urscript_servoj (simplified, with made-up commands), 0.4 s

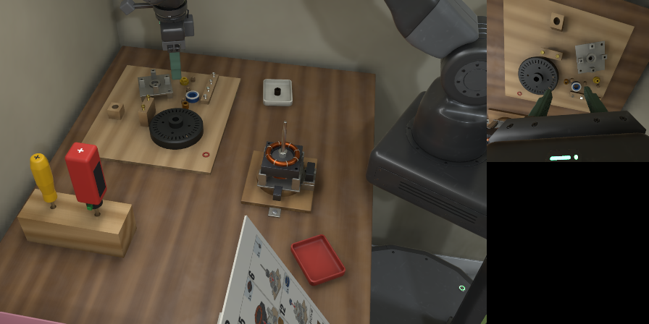R joints -21 53 69 0 57 -23, 636 157 929, 0 0 -100, 70 -71 0, 63. Torso joints 508. Camera -86 896 1633, 42 -58 -70, -81 -59 1
servoj([-0.3742, 0.9226, 1.2110, 0.0010, 1.0011, -0.4029])
rq_move(109)
set_torso([0.508])

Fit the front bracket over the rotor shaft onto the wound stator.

servoj([-0.3447, 1.0230, 1.0742, 0.0005, 1.0396, -0.4572])
rq_move(61)
